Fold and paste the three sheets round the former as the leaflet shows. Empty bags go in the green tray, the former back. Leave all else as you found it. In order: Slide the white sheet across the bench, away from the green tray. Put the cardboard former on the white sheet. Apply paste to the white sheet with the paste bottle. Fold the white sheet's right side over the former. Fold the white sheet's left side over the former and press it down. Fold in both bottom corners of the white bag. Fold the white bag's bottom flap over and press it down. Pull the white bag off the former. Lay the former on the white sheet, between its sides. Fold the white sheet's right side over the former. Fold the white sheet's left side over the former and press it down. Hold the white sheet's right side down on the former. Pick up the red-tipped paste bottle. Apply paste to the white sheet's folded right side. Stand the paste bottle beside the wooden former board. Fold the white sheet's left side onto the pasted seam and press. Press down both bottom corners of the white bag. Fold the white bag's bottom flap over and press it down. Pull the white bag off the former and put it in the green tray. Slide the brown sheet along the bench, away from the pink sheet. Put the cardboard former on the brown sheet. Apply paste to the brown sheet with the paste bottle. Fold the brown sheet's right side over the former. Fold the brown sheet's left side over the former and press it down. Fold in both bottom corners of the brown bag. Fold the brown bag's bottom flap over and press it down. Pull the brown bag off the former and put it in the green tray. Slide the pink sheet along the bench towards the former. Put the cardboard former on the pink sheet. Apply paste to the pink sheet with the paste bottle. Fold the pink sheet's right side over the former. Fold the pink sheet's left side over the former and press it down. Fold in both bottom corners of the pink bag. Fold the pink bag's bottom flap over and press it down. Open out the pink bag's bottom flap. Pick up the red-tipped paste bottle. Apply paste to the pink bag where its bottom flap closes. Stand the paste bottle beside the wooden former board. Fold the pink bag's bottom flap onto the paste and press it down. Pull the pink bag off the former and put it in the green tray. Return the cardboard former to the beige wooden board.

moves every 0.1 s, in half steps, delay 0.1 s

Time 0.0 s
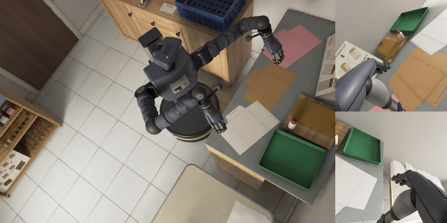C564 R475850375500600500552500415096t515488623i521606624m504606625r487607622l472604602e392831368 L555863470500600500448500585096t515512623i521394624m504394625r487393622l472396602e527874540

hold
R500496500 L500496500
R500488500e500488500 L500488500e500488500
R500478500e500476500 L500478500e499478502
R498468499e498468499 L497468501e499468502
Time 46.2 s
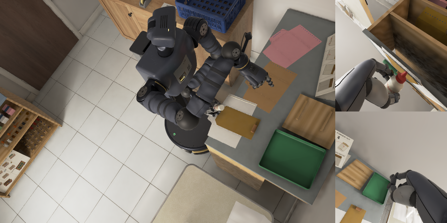C564 R524773388500600500584500445000t533578595i528607624m506540564r490538558l478537554e451754346 L474899412599512496508466594032t514480624i524433625m506432625r490457556l478458551e481873494

L492502485
L491500482
L489500481
L488500483
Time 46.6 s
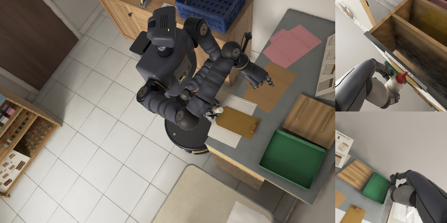C564 R524773388500600500584500445000t533578595i528607624m506540564r490538558l478537554e451754346 L472899409599512496508466594032t514480624i524433625m506432625r490457556l478458551e479874491

L488500483e495502479
L490500484
L489500481t501487498m500506498
L489500481
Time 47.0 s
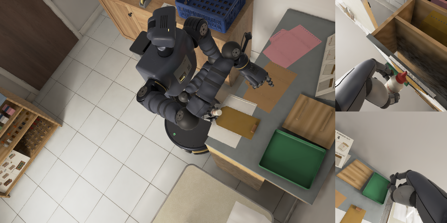C564 R524773388500600500584500445000t533578595i528607624m506540564r490538558l478537554e451754346 L470899405599513496508466594032t514480624i524433625m506432625r490457556l478458551e477874487

L488500483
L488498483
L491498482t502489498i499505498
L492498485t502491499i499504499m500505499
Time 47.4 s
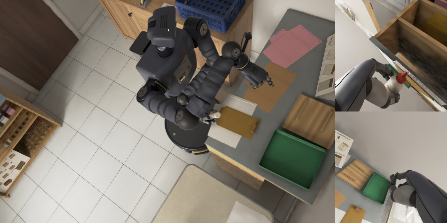C564 R524773388500600500584500445000t533578595i528607624m506540564r490538558l478537554e451754346 L468899401599513496508466594032t514480624i524433625m506432625r490457556l478458551e474875484

L495494488
L497484492499502506500t500490499m500504499
L502474496501500512500i499505499
L504470500501500512500
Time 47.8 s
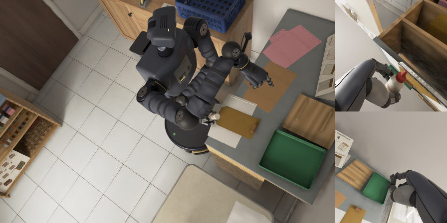C564 R524773388500600500584500445000t533578595i528607624m506540564r490538558l478537554e451754346 L467897398599516495510466594033t516480625i524432625m506432625r490457556l478458551e473875482

L504470500501500512500
L503482499t499489498i499506499m500505498
Lt499487497m500506498
L500498500i499507498
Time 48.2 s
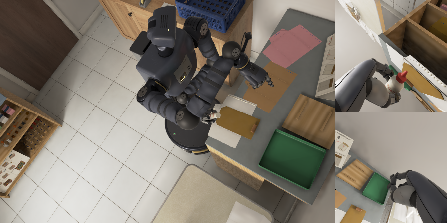C564 R524773388500600500584500445000t533578595i528607624m506540564r490538558l478537554e451754346 L468892398597522496512466593033t515480625i523432626m506432625r490457556l478458551e474875482

Lt500487497
L503498499497498501500
L519492498483494507500
L539484497469488513500e527494513
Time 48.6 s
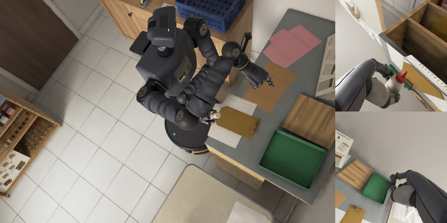C564 R524773388500600500584500445000t533578595i528607624m506540564r490538558l478537554e451754346 L468892398597523497511469594032t515480624i523433625m507432625r490457556l478458551e474875482

L557478497458482517500e536492518
L567472496447480521500e535492524
L571470497445478521500e531492527
L571470497445476521500e526492524
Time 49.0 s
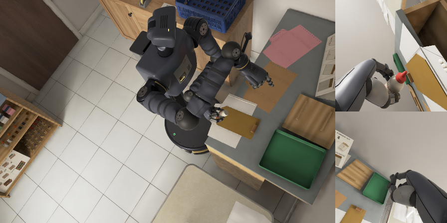C564 R524773388500600500584500445000t533578595i528607624m506540564r490538558l478537554e451754346 L481887398593536499499504600032t515480624i523433625m507432625r490457556l478458551e481873486

L572470496442476522500e523492521
L573470497442478522500e521492520
L572470498443478521500e519494516
L572470498443476521500e514494512
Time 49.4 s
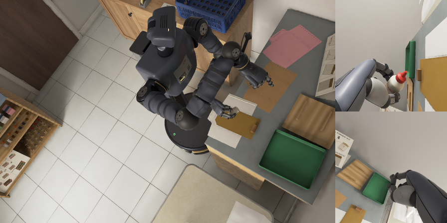C564 R524773388500600500584500445000t533578595i528607624m506540564r490538558l478537554e451754346 L497881397586551496478544587032t515480624i523433625m507432625r490457556l478458551e486872491

L572470498444476523500e512496508
L571472497444478523500e508496506
L571472497442478522500e506498501
L572474498442476522500e504498497
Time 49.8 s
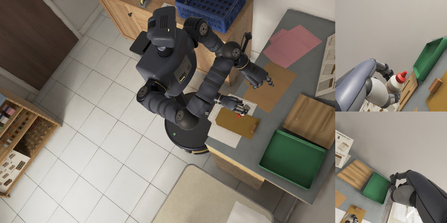C564 R524773388500600500584500445000t533578595i528607624m506540564r490538558l478537554e451754346 L513875396578561486455570555032t515480624i523433625m507432625r490457556l478458551e489871494

L574484495444478523500e504498493
L576494491445480526500e504498491
L581508485445484529500
L586520480445486530500
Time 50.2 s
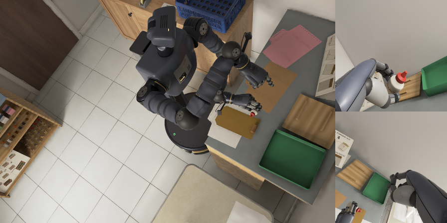C564 R524773388500600500584500445000t533578595i528607624m506540564r490538558l478537554e451754346 L532873393567566467432573509032t515480624i523433625m507432625r490457556l478458551e490870492

L587528479444488532500
L586532476444488532500
L586534476444488532500e511496474
L586534476444490532500e514494471
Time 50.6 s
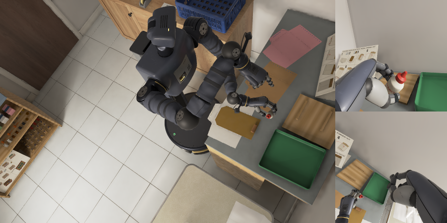C564 R524773388500600500584500445000t533578595i528607624m506540564r490538558l478537554e451754346 L549879388557563447419555478032t515480624i523433625m507432625r490457556l478458551e491870488

L587534474444490532500e513494466
L584536475446488531500e511492461
L578536479450490529500e512490459
L565540481456492525500e510490462
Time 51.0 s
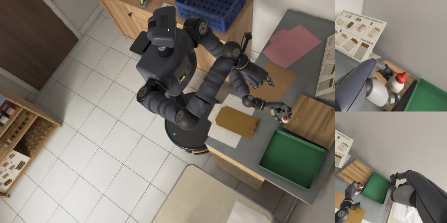C564 R524773388500600500584500445000t533578595i528607624m506540564r490538558l478537554e451754346 L568887382549549428413520454032t514480624i523433625m507432625r490457556l478458551e494868481

L542542488471494517500
L521542493484496510500t502487498i500505499
L506538496
L501530498498500499500
